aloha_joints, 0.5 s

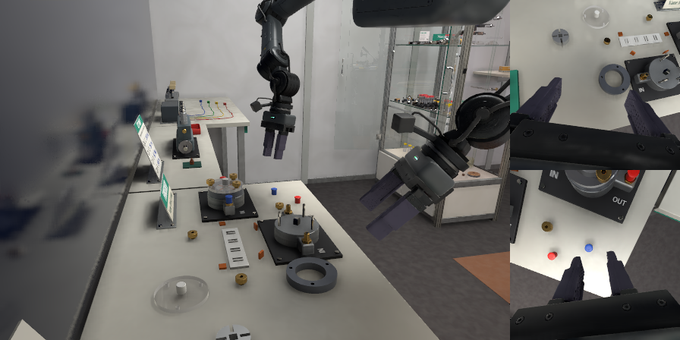R joints 14 77 -73 132 -28 -48 -87, 224 -282 974, 22 7 -97, 29 -96 0, 36. L joints -39 36 11 128 -43 -27 -144, 331 263 1030, 55 -38 -74, -57 -82 0, 94. Torso joints 639. Base. Camera 742 681 1299, -41 -85 -33, -90 43 -1
[-0.676, 0.634, 0.186, 2.234, -0.753, -0.477, -2.508, 1.00, 0.249, 1.339, -1.269, 2.310, -0.493, -0.845, -1.520, 0.38, 0.639, 0.000, 0.000, 0.000]

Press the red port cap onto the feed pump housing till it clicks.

[-0.678, 0.635, 0.188, 2.234, -0.753, -0.476, -2.509, 1.00, -0.019, 1.144, -1.473, 2.167, 0.559, -0.732, -2.388, 0.38, 0.639, 0.000, 0.000, 0.000]
